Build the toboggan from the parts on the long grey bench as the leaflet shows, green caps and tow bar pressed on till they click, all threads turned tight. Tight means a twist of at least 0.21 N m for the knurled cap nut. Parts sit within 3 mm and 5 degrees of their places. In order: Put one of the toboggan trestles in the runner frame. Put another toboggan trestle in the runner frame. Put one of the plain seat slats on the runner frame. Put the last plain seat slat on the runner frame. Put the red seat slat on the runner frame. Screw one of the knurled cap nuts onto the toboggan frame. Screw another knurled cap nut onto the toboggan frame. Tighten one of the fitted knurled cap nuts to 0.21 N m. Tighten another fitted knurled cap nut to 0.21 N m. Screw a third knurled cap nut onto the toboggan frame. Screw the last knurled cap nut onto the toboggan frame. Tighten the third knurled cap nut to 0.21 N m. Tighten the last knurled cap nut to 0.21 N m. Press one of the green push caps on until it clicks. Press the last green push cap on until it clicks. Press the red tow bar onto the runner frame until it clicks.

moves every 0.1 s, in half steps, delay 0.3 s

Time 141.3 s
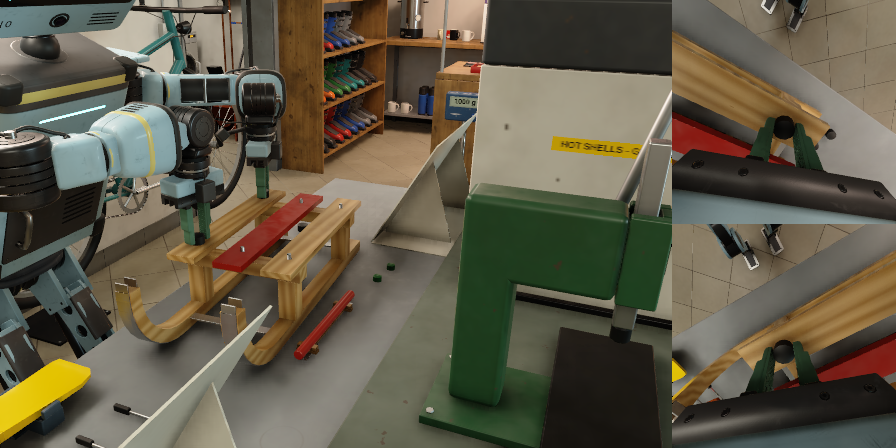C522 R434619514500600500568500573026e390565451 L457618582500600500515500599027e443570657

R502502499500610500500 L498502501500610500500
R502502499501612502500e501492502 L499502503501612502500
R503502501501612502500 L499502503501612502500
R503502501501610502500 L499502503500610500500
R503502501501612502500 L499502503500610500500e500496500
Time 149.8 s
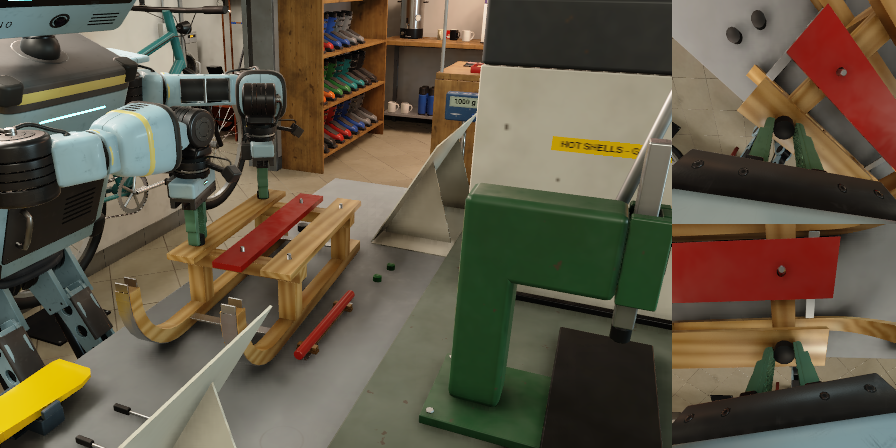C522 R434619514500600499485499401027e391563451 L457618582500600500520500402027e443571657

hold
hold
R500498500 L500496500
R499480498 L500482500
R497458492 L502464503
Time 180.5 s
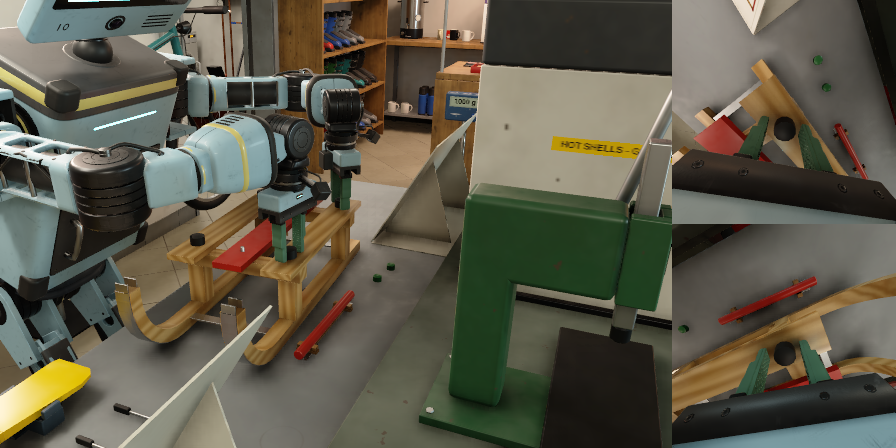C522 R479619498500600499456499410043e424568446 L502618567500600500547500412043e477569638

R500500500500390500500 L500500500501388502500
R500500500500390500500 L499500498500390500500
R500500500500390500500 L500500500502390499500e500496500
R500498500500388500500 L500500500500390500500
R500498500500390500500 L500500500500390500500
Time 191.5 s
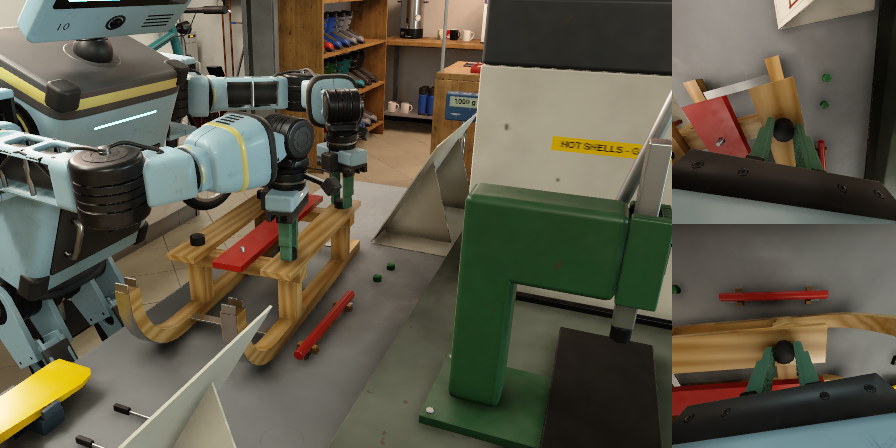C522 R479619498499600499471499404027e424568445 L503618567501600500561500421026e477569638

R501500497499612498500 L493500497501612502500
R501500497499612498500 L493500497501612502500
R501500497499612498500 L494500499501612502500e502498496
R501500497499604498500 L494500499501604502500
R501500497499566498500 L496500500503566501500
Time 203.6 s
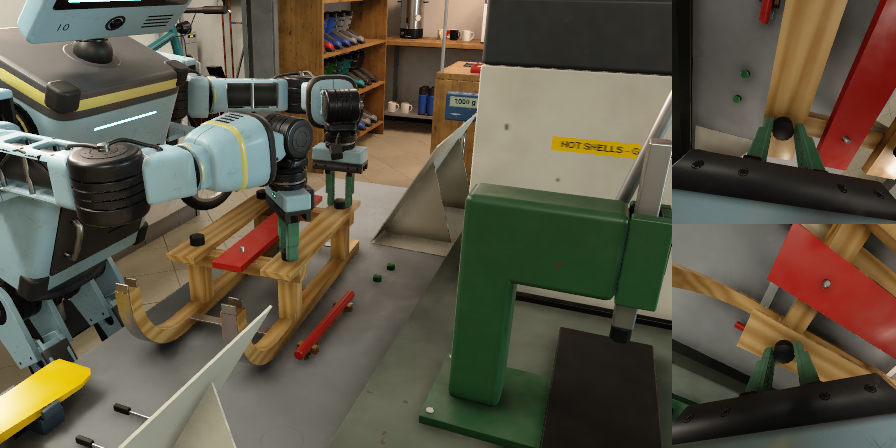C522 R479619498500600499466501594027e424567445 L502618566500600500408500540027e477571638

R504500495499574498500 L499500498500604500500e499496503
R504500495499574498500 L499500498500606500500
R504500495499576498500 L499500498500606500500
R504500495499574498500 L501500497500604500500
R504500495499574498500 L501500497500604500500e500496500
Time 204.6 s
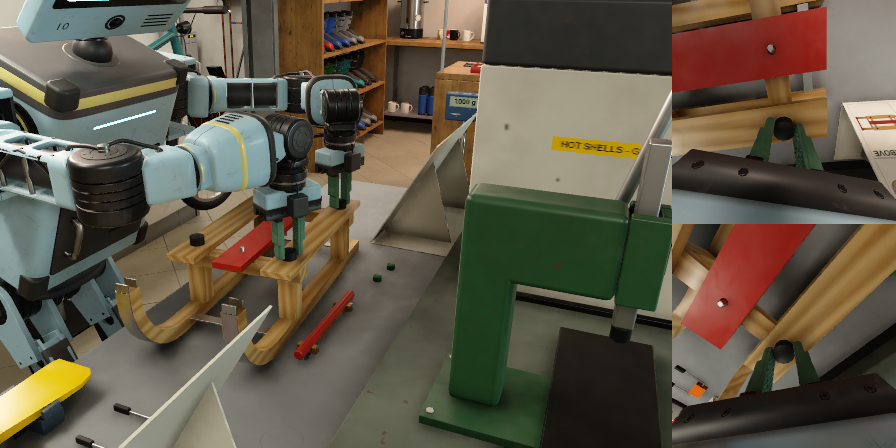C522 R479619498500600499586501551027e424567445 L502618567500600500571500570027e477570638

R504500495499574498500 L500500496500606500500
R504500495499576498500 L498500497500604500500
R503500493500576500500 L498500497501604502500
R503500493500574500500 L497500495501606502500e502494499
R503500493499574498500e500494500 L497500495499606503500
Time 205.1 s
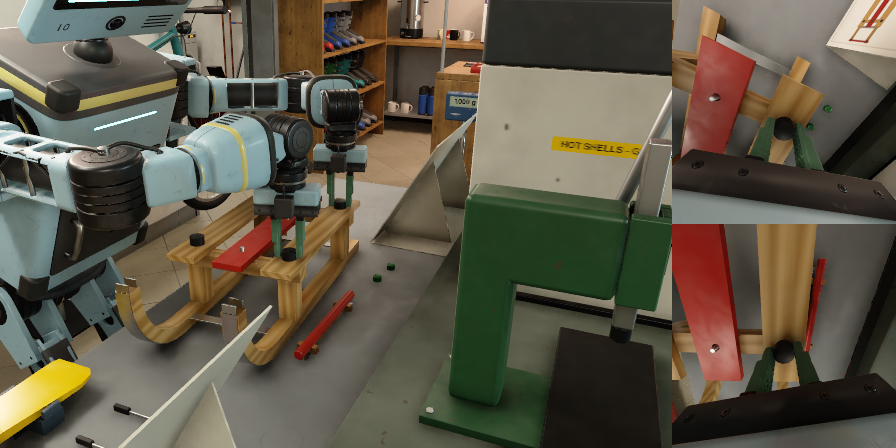C522 R479619498500600499600500492027e424568445 L502618567500600500599500489027e477570638

R503500493500574500500 L497500495499606503500
R503500493500574500500 L496500498501604502500
R503500493500570500500 L496500498501596502500
R503500493498546501500 L496500498501562502500
L496500498501524502500
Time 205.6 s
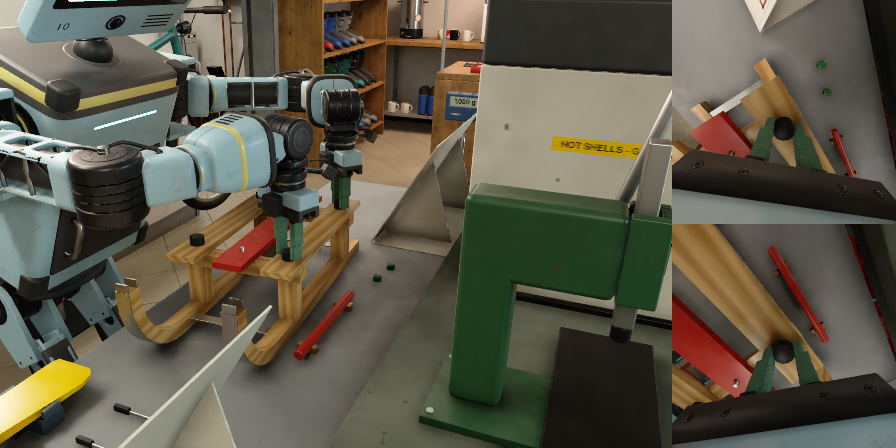C522 R479619498500600499572500431027e424568445 L502618567500600500546500411027e477569638

R503500493499506498500
hold
R504500495499502498500
L496500498500506500500
L496500498500536500500
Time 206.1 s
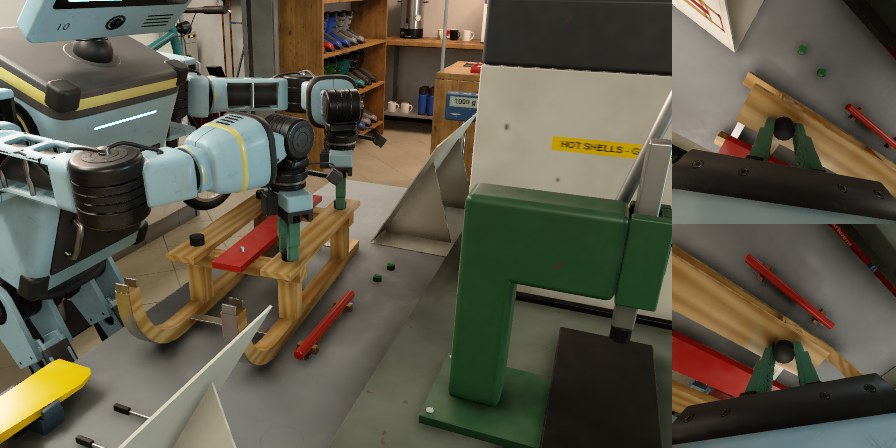C522 R479619498500600499545500411027e424568445 L502618567500600500502500400027e477570638

L496500498501566502500
L496500498501582502500e502494499
L499500498498580501500
L499500498498552501500
hold
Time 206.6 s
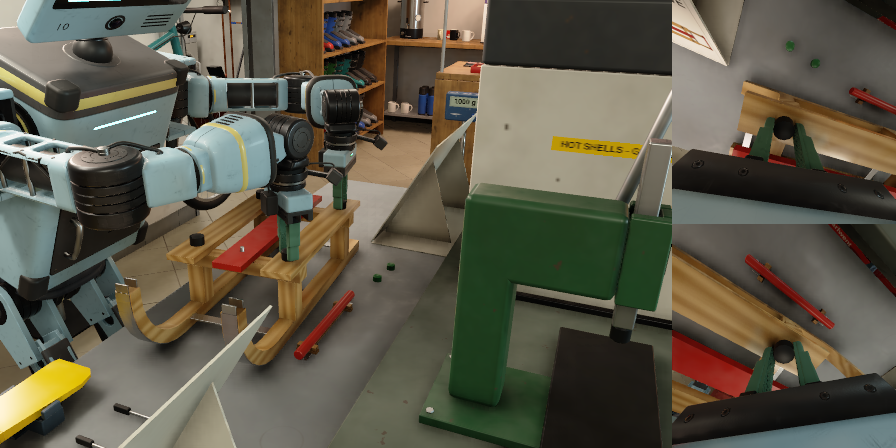C522 R479619498500600499545500411027e424568445 L502618567500600501471501404027e477570638

L501500497500506500500
hold
hold
R502500499500500500500
hold
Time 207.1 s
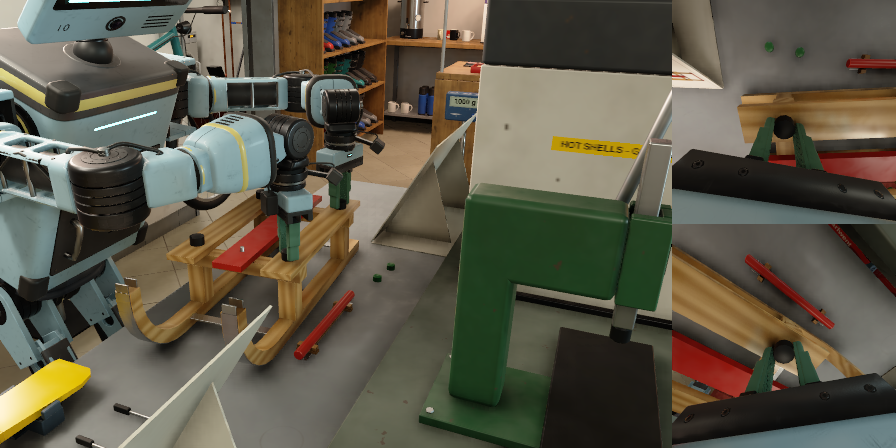C522 R479619498500600499545500411027e424568445 L501618567500600500444500417027e477570639

hold
hold
R500500500
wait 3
R500500500500500500516 L501500497500500500516
hold
hold
L500500500
R500500500
R500488496 L500488500
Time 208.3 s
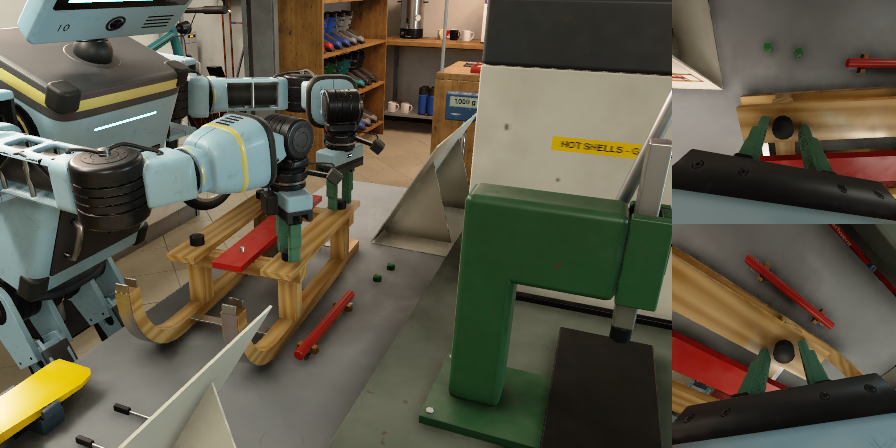C522 R479619498500600499545500411043e424568445 L501618566500600500443500418043e477570638

R498468489499500498500 L500472500
R485458469 L512456497500494500500
R465460442 L530450495500488500500
R452470421 L550478492500478500500
R444480412 L566522489500470500500
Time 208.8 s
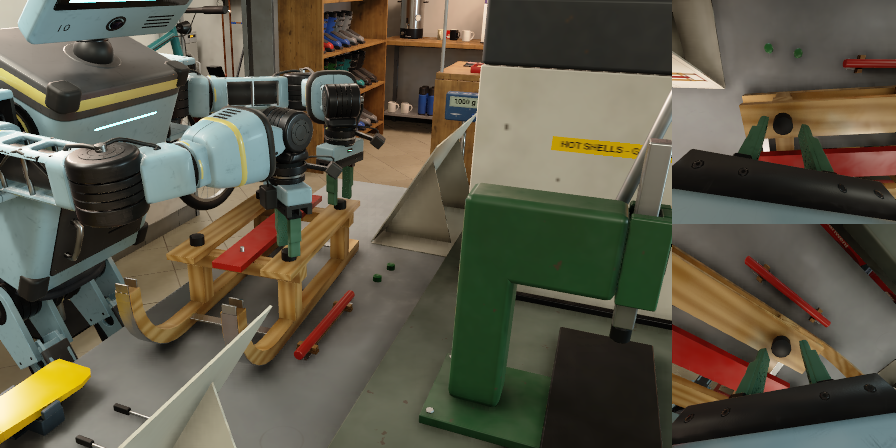C522 R478614497500600499545499411043e424567445 L502614566500600500444500417043e477569638

R442486409 L576554490500468500500
R442486409 L577564491502468499500
R442486409 L572568490501468497500e512520459
R441486407 L565576490499472498500
R441486407 L548574493499480498500
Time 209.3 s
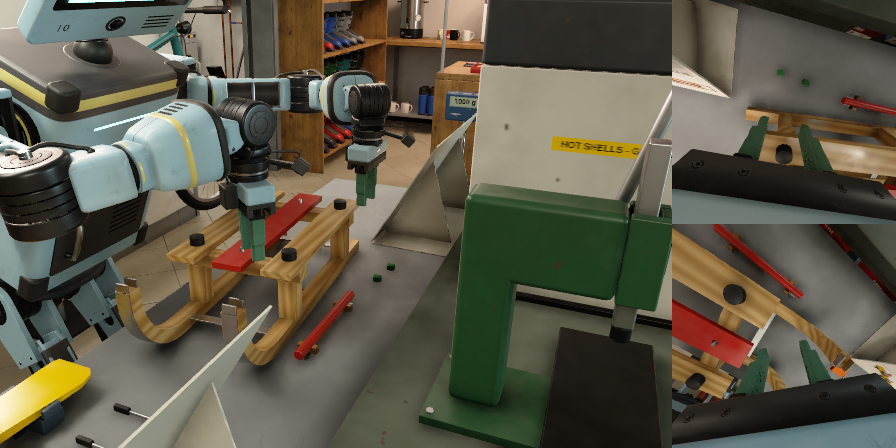C522 R464608475501600499545499411043e409564427 L518616564499600500465500407043e480569631

R442486409500500500500e409490454 L529572498501488497500
R442486409 L513558499501494497500
R442484409 L503542498
R448488417 L498526501
R454488427
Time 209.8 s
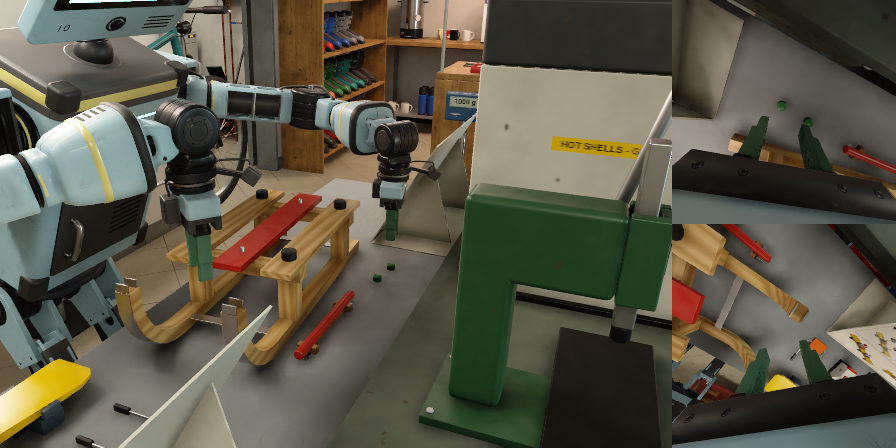C522 R448604450501600499545499411043e386563412 L531635562500600500483500401043e482576621

R465490444 L501502502
R474494459
R485498476
hold
R501500497
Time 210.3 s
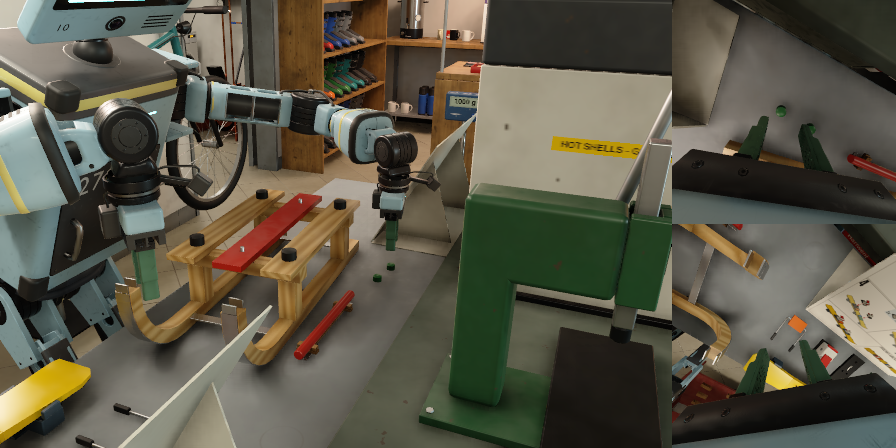C522 R436601431501600499545499411043e366563406 L531640562500600500484500401043e482579621

L500500500
hold
L501512502
L502530506498500501500
L500546507
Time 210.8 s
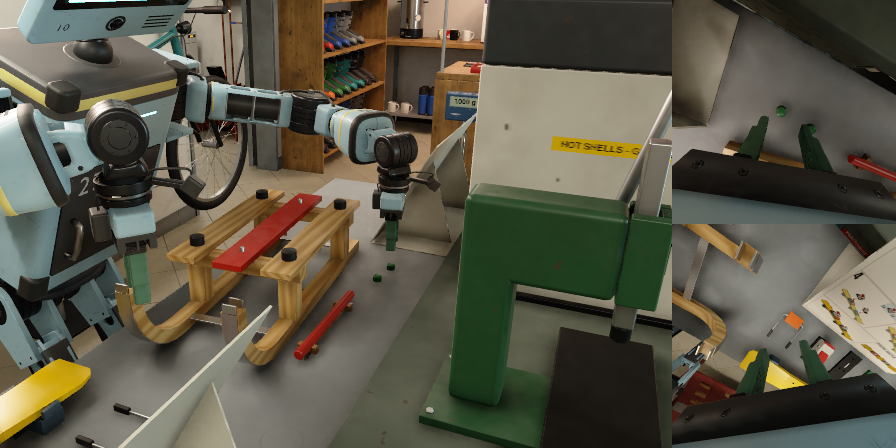C522 R434600428500600499545499411043e363563405 L531640562500600500484500401043e482579621

L502550506
L501548502
L500540500
L500526500
hold
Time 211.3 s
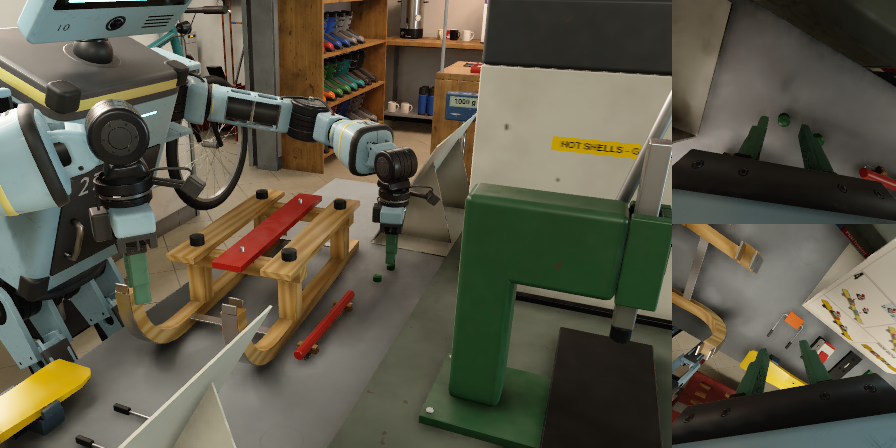C522 R434600429500600499545499411043e363563405 L531650564500600500484500401043e481583620

hold
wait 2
L500500500500500500460
L500500500500500500460
L500500500500500500460
L500500500500500500473
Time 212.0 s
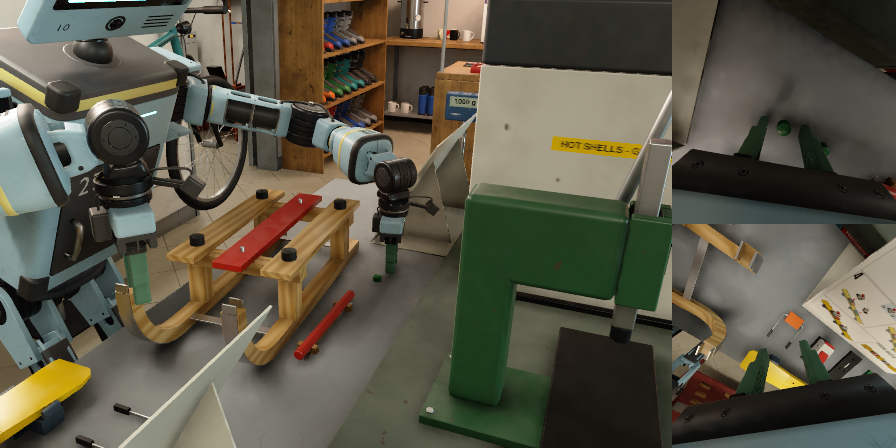C522 R434600429500600499545499411043e363563405 L531654564500600500484500401043e480585619

hold
hold
L500496500
L500480500
L500458500e504474507
L500434500
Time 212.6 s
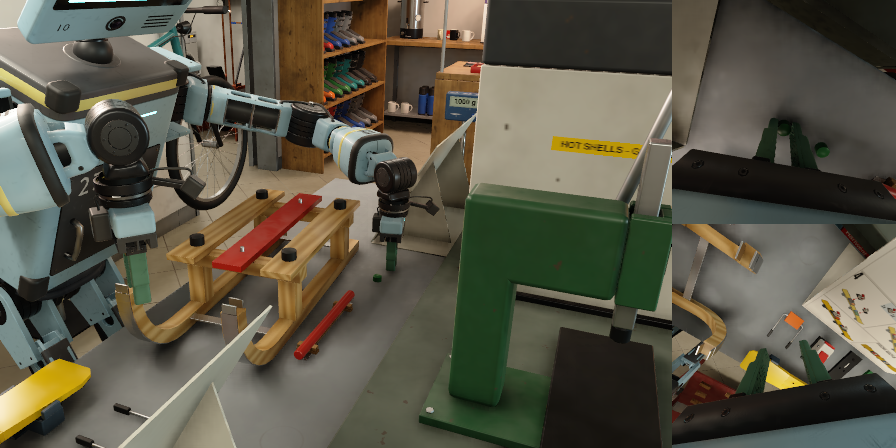C522 R434600429500600499545499411043e363563405 L531654564500600500484500401018e480585619

L498414501
L492404503
L483400504
L470404505
L456410509e494458532
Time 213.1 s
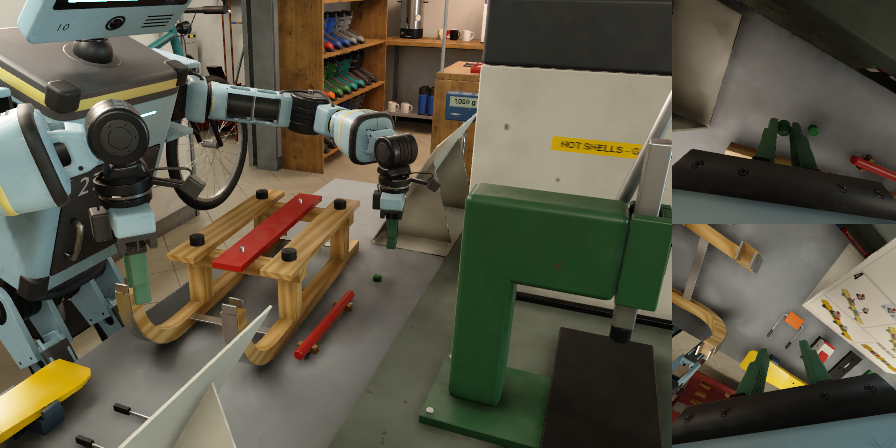C522 R434601429500600499545499411043e363563405 L531638564500600499484499401018e481579622

L438426511
L423440513501498502500
L411458516
L403470519
L400484518
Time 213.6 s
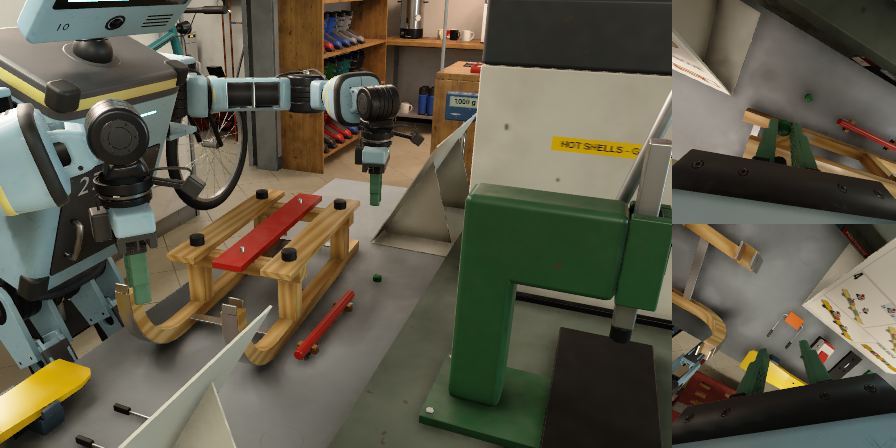C522 R434600429500600499545499411043e363563405 L519615566501600500484500401018e480569630

L398494518e478494544
L399500517e480494539
L404502516e483498532
L417508515e486502526
L436516512
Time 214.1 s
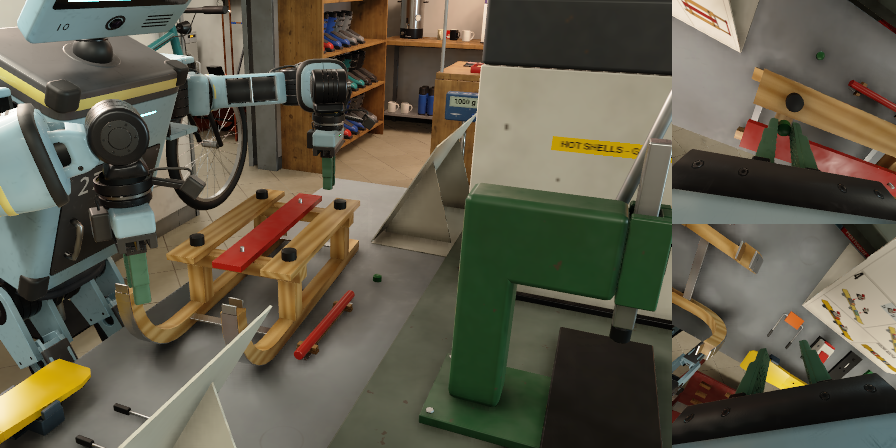C522 R434601429500600499545499411043e363563405 L495609570501600500485500401018e475566643

L465524505
L488528500
L500518500
R500500500
L500500500
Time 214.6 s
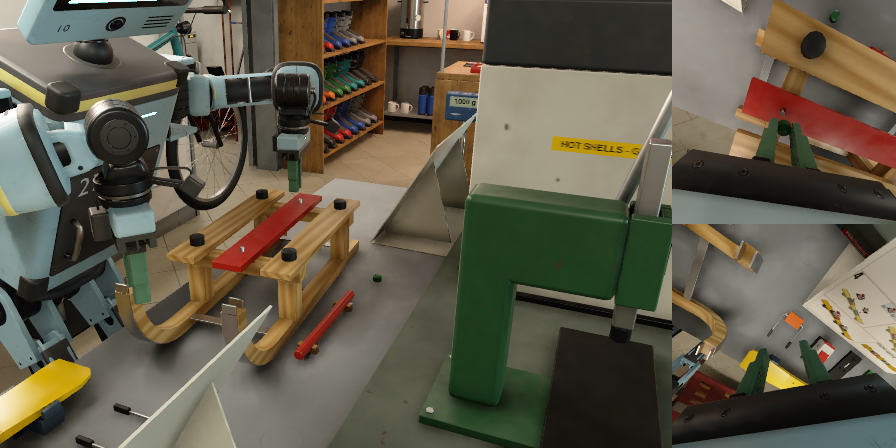C522 R434600429500600499545499411043e364563405 L476612574500600500485500401018e471567649

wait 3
L503500501
L507500500
L511502502
L511502502
L508504502
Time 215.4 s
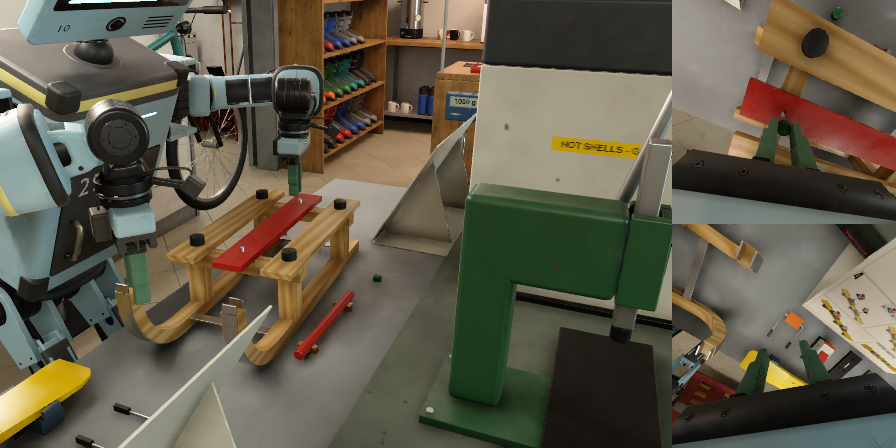C522 R434600429500600499545499411043e364563405 L477614574500600500485500401018e471568649

L507506500
L506508501
L501510502
L500510500
L499510498
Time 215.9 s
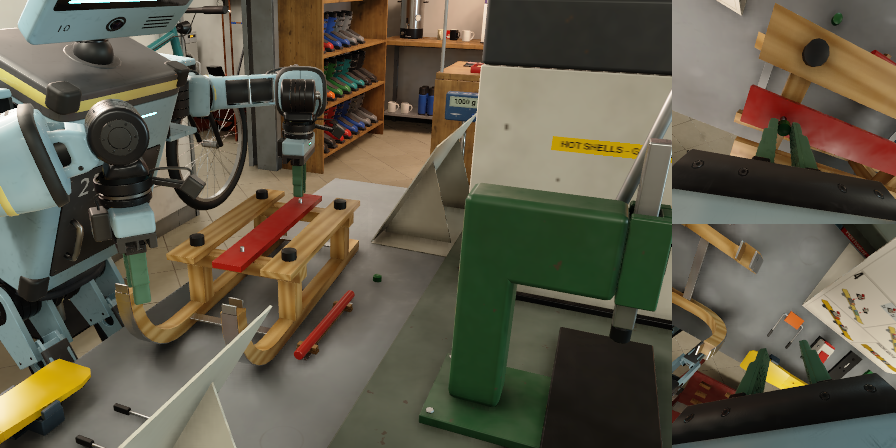C522 R434600429500600499545499411043e364563405 L479615574500600500485500401018e471569650

L500510500
L500512500
L500512500
L500512500
L500514500
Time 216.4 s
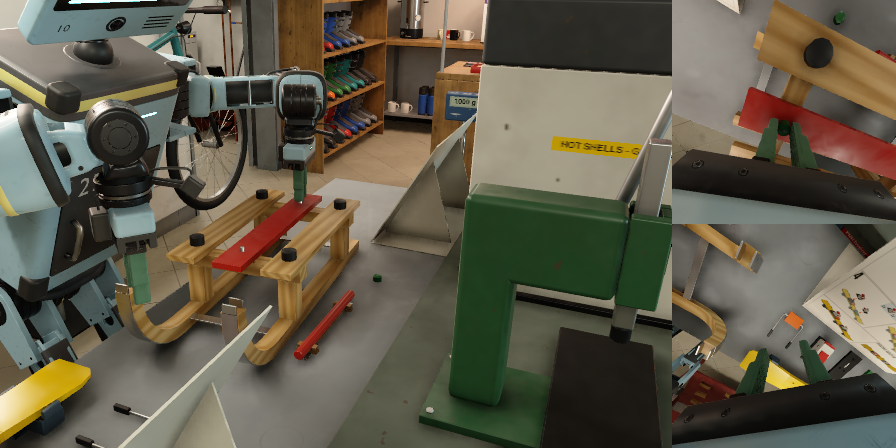C522 R434600429500600499545499411043e363563405 L479617574500600500485500401018e471570650

L500518500
L500520500
L502500499500500500500
L500500500
hold
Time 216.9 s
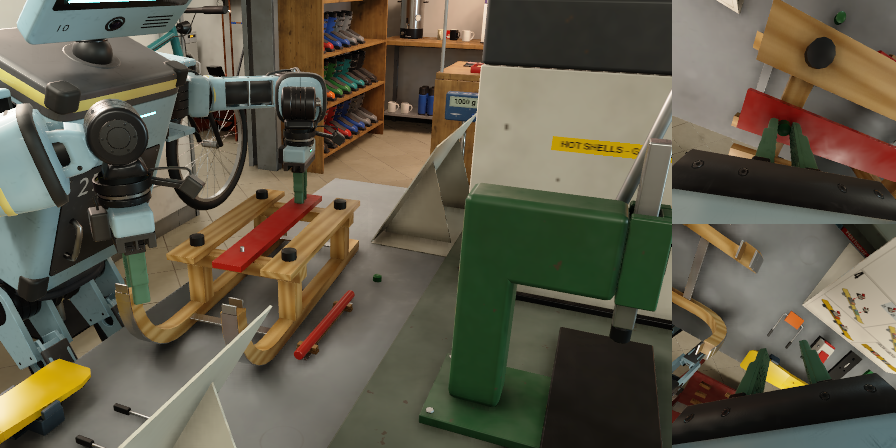C522 R434600429500600499545499411043e363563405 L479619574500600500485500401018e471570650

hold
hold
hold
hold
hold
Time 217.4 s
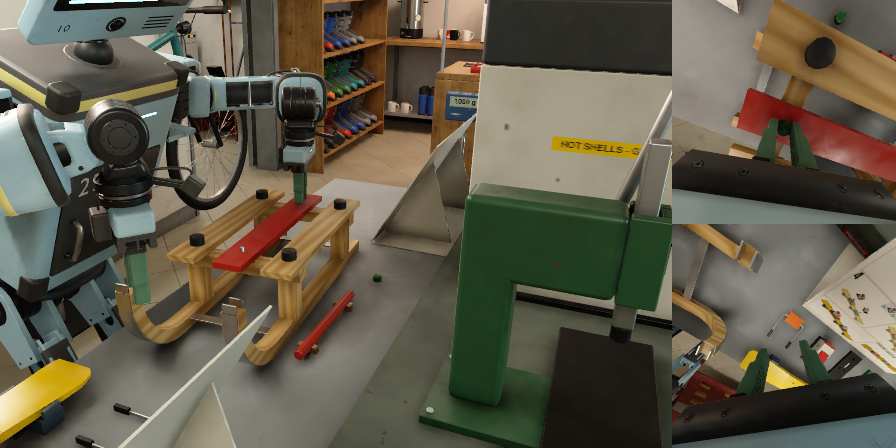C522 R434600429500600499545499411043e364563405 L479619574500600500485500401018e471570650

L500498500
hold
hold
hold
L500496500502500499524
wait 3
L500490500
L502472499
L520462487500504500500
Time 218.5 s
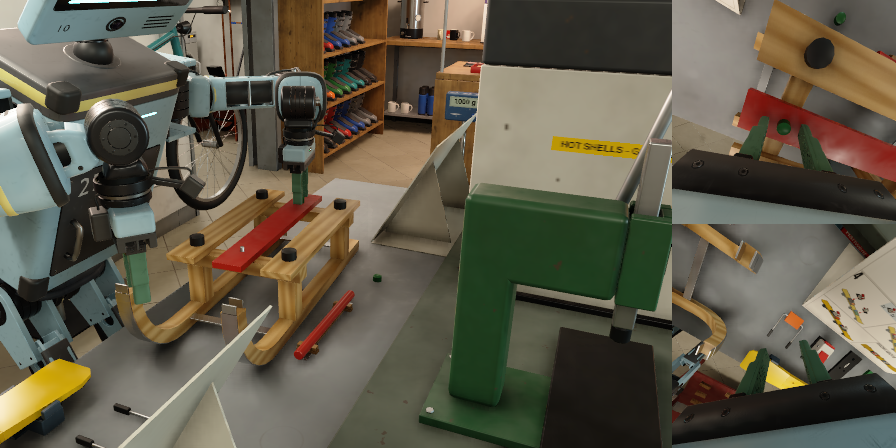C522 R434600429500600499545499411043e364563405 L479618574501600501485501401042e471570650

L553466468500508500500
L579476452500512500500
L592482447500514500500
L595492444500514500500e532490427
L593502446500514500500e528492428
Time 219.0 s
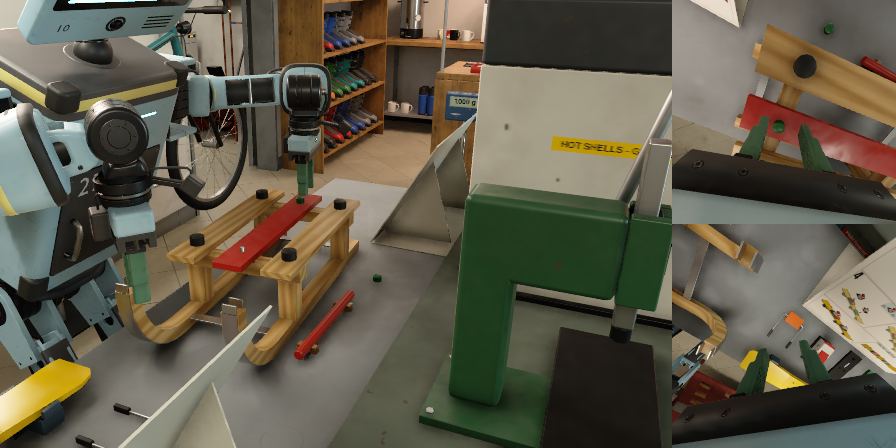C522 R434600429500600499545499411043e364563405 L485611571501600500482500402042e473568645

L590520448499512498500e523502428
L585544451499512498500
L571568459501510497500
L552588470501508497500
L533594481
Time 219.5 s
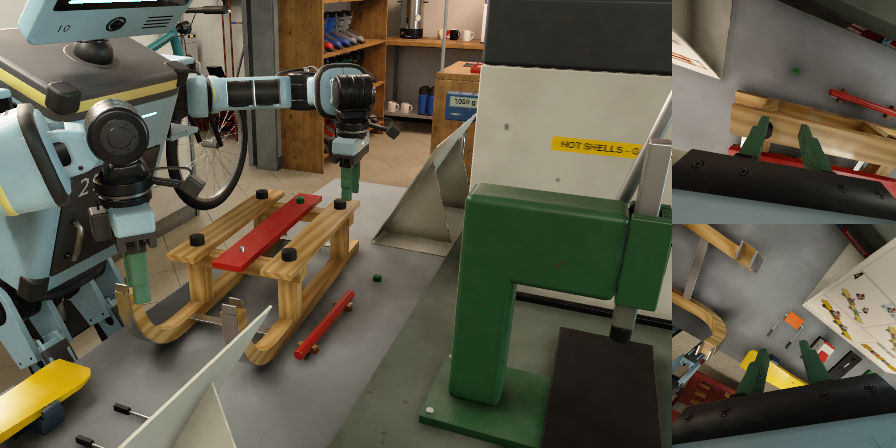C522 R434600429500600499545499411043e364563405 L507610558499600500470500404042e481567626

L518588491499502498500
L508572497
L503554501
L500532500
hold
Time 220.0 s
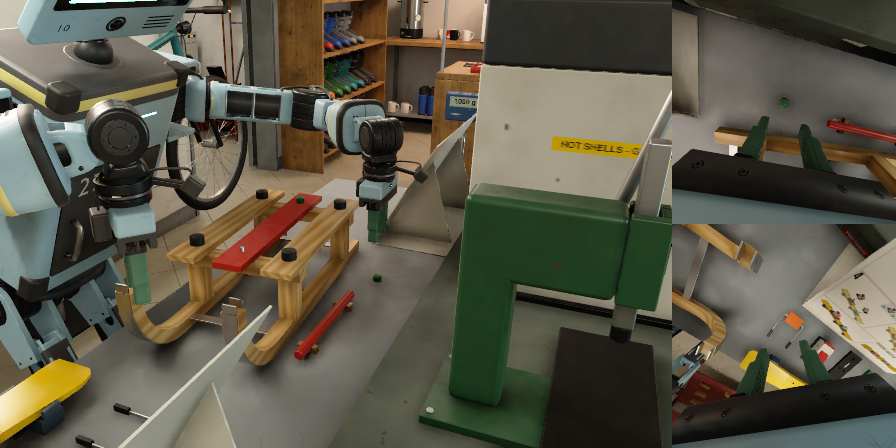C522 R434600429500600499545499411043e364563405 L522632549500600501464500407042e483576615

hold
L500500500
hold
hold
L503520501e501502497
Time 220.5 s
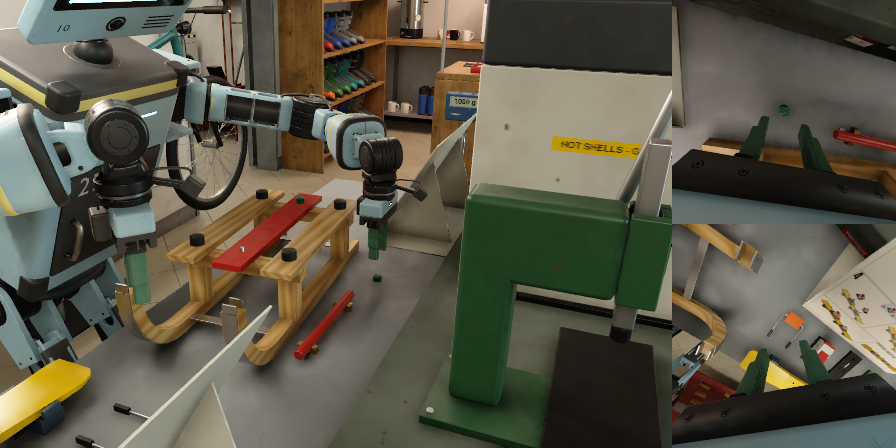C522 R434600429500600499545499411043e363563405 L522639549500600500464500407042e482580614

L503540501500502500500e498510494
L503552501
L502552499
L500548500
L500534500
L500520500
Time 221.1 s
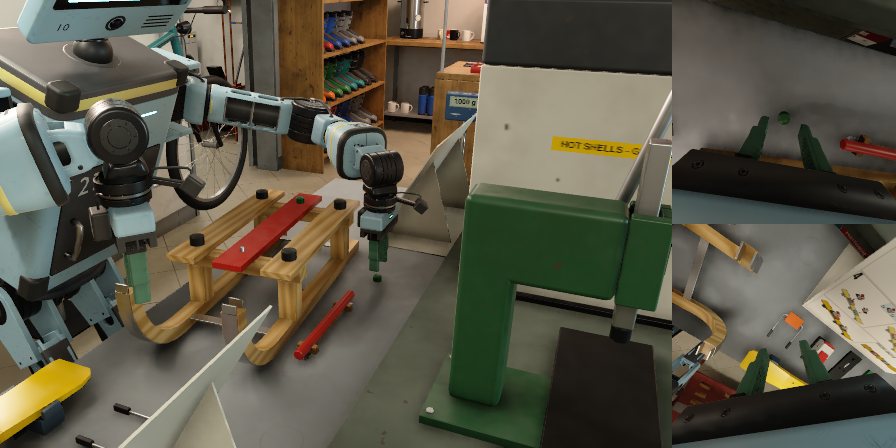C522 R434600429500600499545499411043e363563405 L523648549500600500463500407042e482582613

hold
L500500500
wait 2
L500500500500500500460
L500500500500500500460
L500500500500500500461
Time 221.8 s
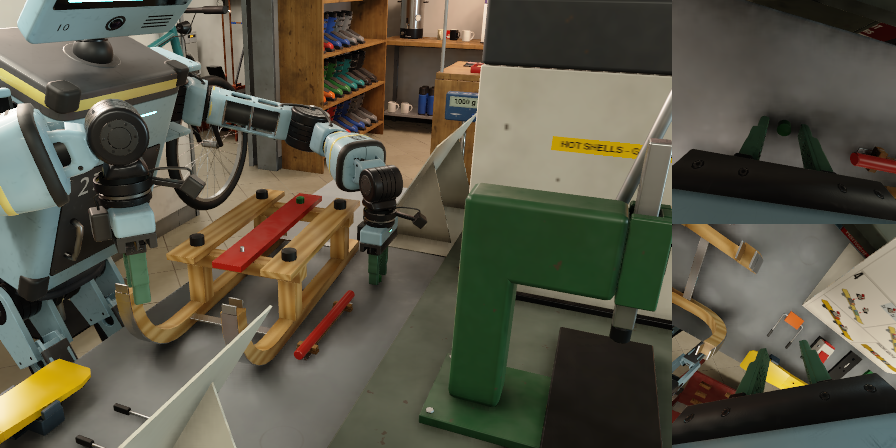C522 R434600429500600499545499411043e363563405 L523654549500600500463500407042e481586612

hold
hold
hold
L500490500
L500472500
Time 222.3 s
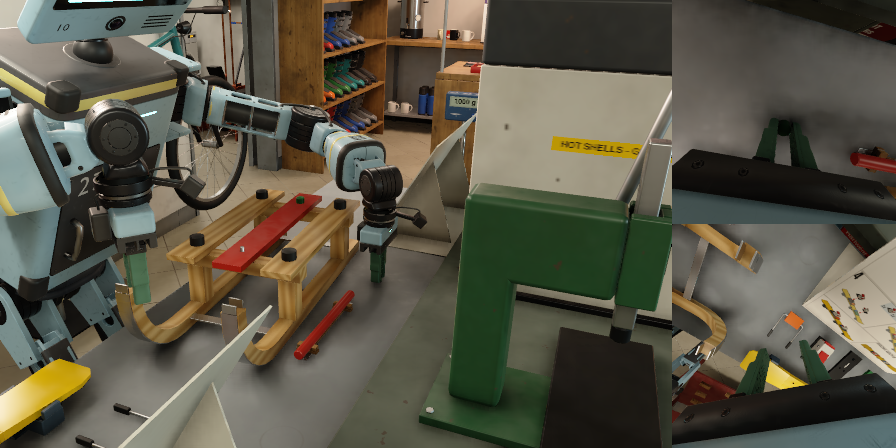C522 R434600429500600499545499411043e363563405 L523654549500600500463500407018e481586612

L502446499
L500422500
L496408498
L490402495e509450506
L480400487
L467406481
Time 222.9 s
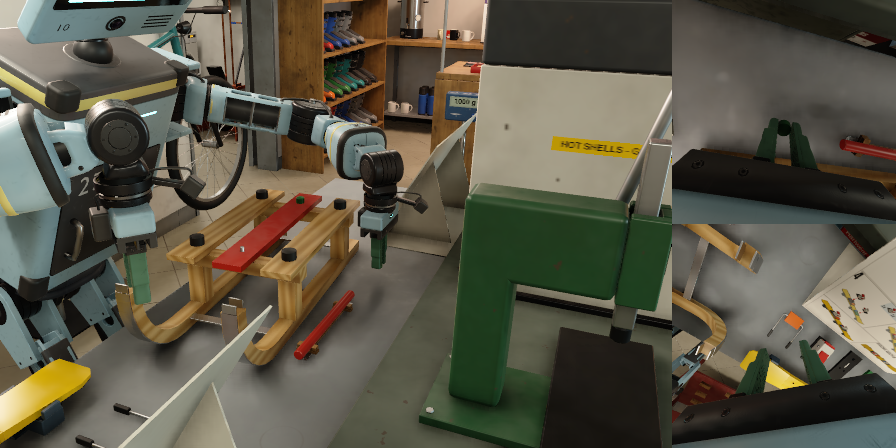C522 R434600429500600499545499411043e363563405 L523643549501600500463500407018e482582614

L451414472
L437432464
L427448456
L418464450499500503500e502482473
L413478449e501486468
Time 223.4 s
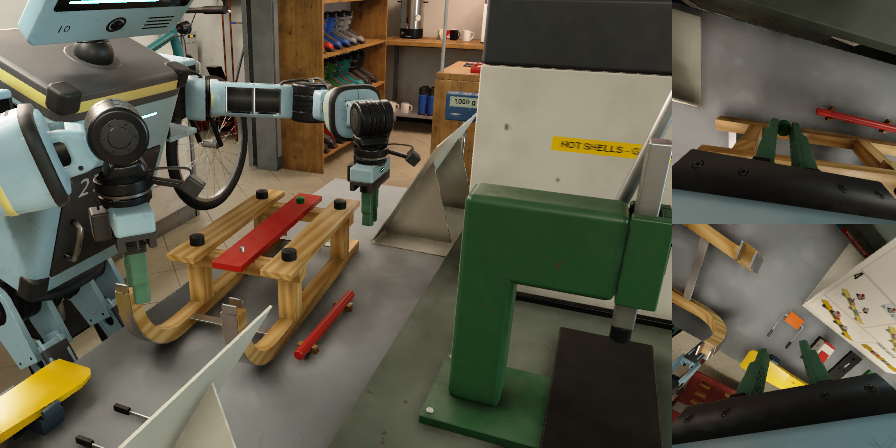C522 R434600429500600499545499411043e364563405 L516618545501600500463500407018e484570614

L410488448
L410498448
L410498448
L410498448
L410500448
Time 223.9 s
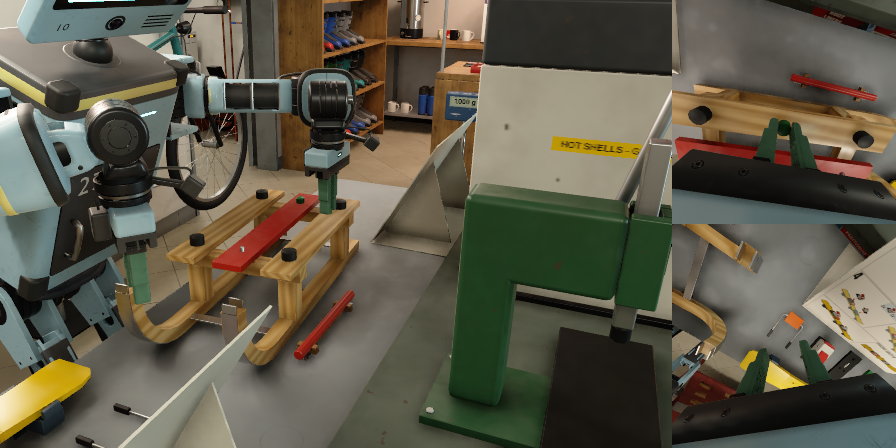C522 R434600429500600499545499411043e363563405 L496609533500600500463500407018e484566607

L412500447e494494438
L412500447500498500500e490492433
L421502453e488496436
L432508460
L455516474
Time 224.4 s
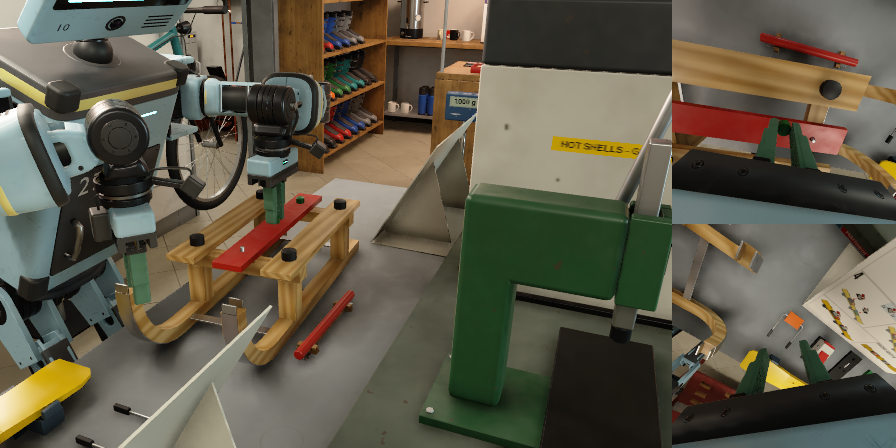C522 R434600429500600499545499411043e363563405 L469609518500600500463500407018e483566592

L479526490
L496524498
L500512500
hold
hold
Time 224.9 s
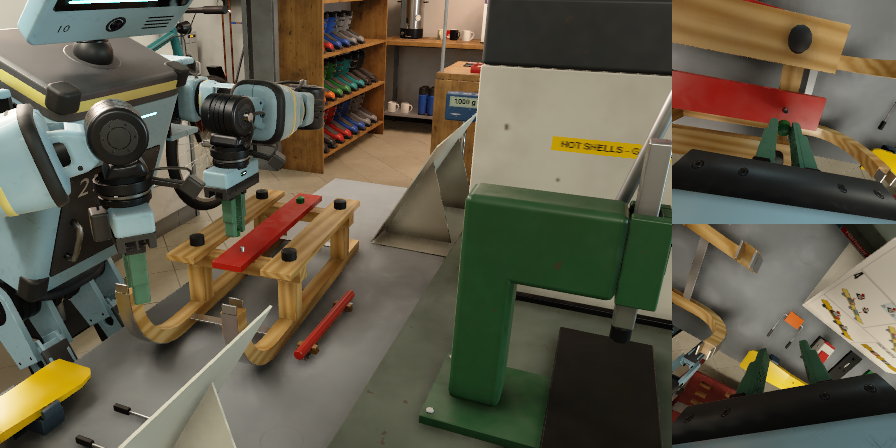C522 R434600428500600499545499411043e364563405 L454612509500600500464500407018e481567580

hold
hold
L503500498
L508500497
L511500498
L512500497
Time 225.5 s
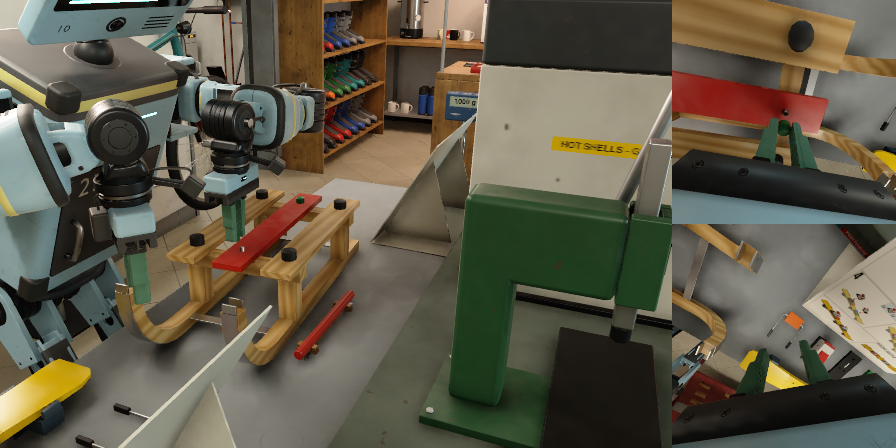C522 R434600429500600499545499411043e364563405 L454613509500600500464500407018e481568580

L510502496
L508506497
L504510500
L502510499
L500512500
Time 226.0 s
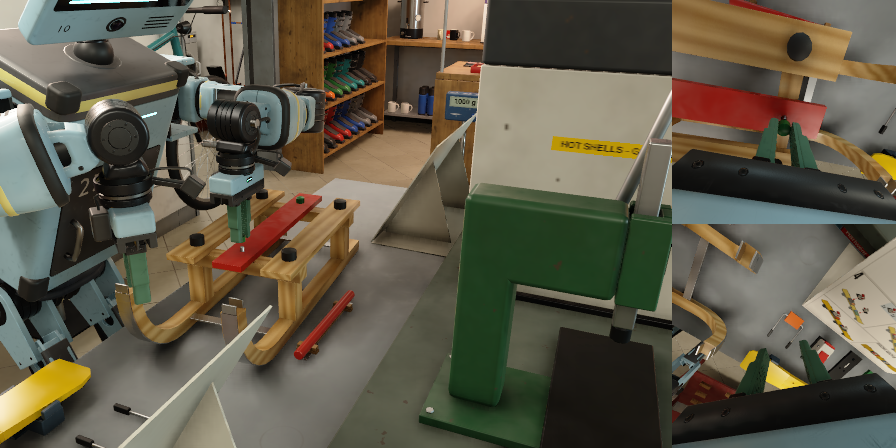C522 R434600429500600499545499411043e364563405 L457614508500600500464500407018e481568580

L500512500
L500512500
L500510500
L500512500
L500512500
